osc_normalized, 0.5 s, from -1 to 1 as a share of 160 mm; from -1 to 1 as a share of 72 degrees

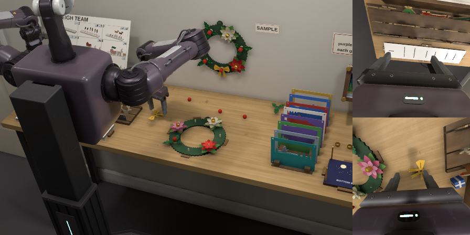R 455 -73 54, 0 -1 -100, 24 97 -1, 63. L 373 424 209, 0 0 -100, 0 -100 0, 110. Base. Camera -967 -913 1242, 70 38 -60, 39 -91 -11

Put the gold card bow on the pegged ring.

[0.084, 0.084, -0.129, 0.002, 0.001, 0.155, -0.15, 0.000, 0.000, 0.000, 0.000, 0.000, 0.000, -1.00, 0.000, 0.000, 0.000]
